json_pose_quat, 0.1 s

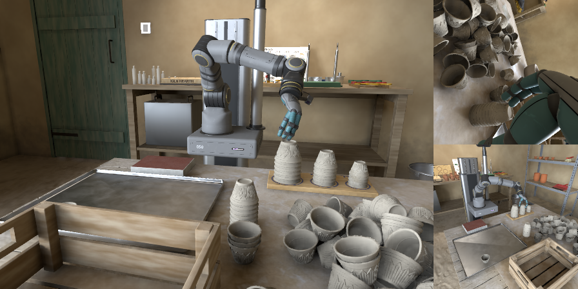R 483 287 201, 19 -33 -93, 95 29 9, 58, tips 13 4 105, 18 74 106, 3 75 105. Base. Camera 1308 284 379, -94 -21 -25, -22 97 0
{"arm": {"position": [0.483, 0.287, 0.201], "rotation": [0.178, 0.589, 0.784, -0.075], "gripper": 0.058, "thumb": [0.013, 0.004, 0.105], "index": [0.018, 0.074, 0.106], "middle": [0.003, 0.075, 0.105]}, "base": [0.000, 0.000, 0.000]}

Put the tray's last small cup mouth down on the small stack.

{"arm": {"position": [0.528, 0.208, 0.207], "rotation": [0.096, 0.699, 0.708, -0.037], "gripper": 0.059, "index": [0.017, 0.074, 0.106], "middle": [0.003, 0.075, 0.106]}}
